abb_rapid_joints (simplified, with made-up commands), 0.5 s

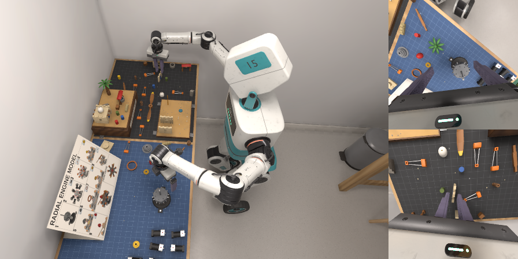R joints 100 65 -102 62 -84 89 -73, 496 -548 85, 0 1 -100, 94 -35 0, 24. L joints 133 38 -132 95 -58 76 -104, 481 240 167, 0 0 -100, -59 81 0, 128. Torso joints 300. Base. Camera 426 681 1314, -8 -52 -85, -100 9 4
T_ROB_R: MoveAbsJ [100.2,65.0,-102.3,62.4,-84.4,89.3,-72.8], v10, fine, tool0;
T_ROB_R: g_MoveTo 24.4;
T_ROB_L: MoveAbsJ [132.6,37.7,-132.5,94.7,-57.7,76.4,-103.7], v10, fine, tool0;
T_ROB_L: g_MoveTo 128.0;
Set_torso [299.6];
Set_base [0.0,0.0,0.0];

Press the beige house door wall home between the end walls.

T_ROB_R: MoveAbsJ [98.8,64.9,-102.5,62.2,-84.6,87.7,-73.8], v20, fine, tool0;
Set_base [-0.1,0.0,0.0];
